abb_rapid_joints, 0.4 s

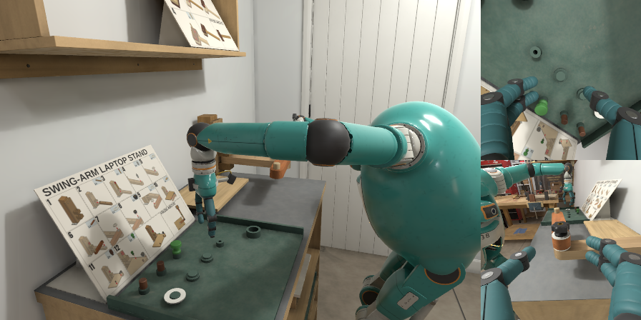R joints 49 57 -5 80 136 -91 18, 489 -228 180, -12 98 -17, 99 12 0, 70, tips 0 -44 145, 12 42 147, -12 43 147. L joints 91 99 -75 86 104 -86 -35, 464 518 115, -1 0 -100, -71 70 1, 62, tips 0 40 145, 12 -39 147, -12 -39 147. Torso joints 437. Base. Camera 39 1124 510, 45 -85 -29, -89 -46 -3
T_ROB_R: MoveAbsJ [49.1,56.6,-5.5,79.9,136.5,-91.4,18.4], vmax, fine, tool0;
T_ROB_R: g_MoveTo 69.6;
T_ROB_R: Set_thumb [0.0,-44.1,145.2];
T_ROB_R: Set_index [11.5,42.4,146.8];
T_ROB_R: Set_middle [-11.5,42.8,146.5];
T_ROB_L: MoveAbsJ [91.0,99.0,-74.7,86.5,103.8,-86.0,-35.4], vmax, fine, tool0;
T_ROB_L: g_MoveTo 62.2;
T_ROB_L: Set_thumb [0.0,39.8,145.4];
T_ROB_L: Set_index [11.5,-39.5,146.5];
T_ROB_L: Set_middle [-11.5,-39.5,146.7];
Set_torso [437.1];
Set_base [0.0,0.0,0.0];

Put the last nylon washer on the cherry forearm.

T_ROB_R: g_MoveTo 70.1;
T_ROB_R: Set_thumb [0.0,-44.3,145.2];
T_ROB_R: Set_index [11.5,42.7,146.8];
T_ROB_R: Set_middle [-11.5,43.2,146.4];
T_ROB_L: MoveAbsJ [85.4,96.2,-75.7,66.6,105.4,-84.1,-32.3], vmax, fine, tool0;
T_ROB_L: g_MoveTo 62.4;
T_ROB_L: Set_thumb [0.0,40.3,145.1];
T_ROB_L: Set_index [11.5,-39.5,146.6];
T_ROB_L: Set_middle [-11.5,-39.1,146.7];
Set_base [-0.2,-0.1,0.0];
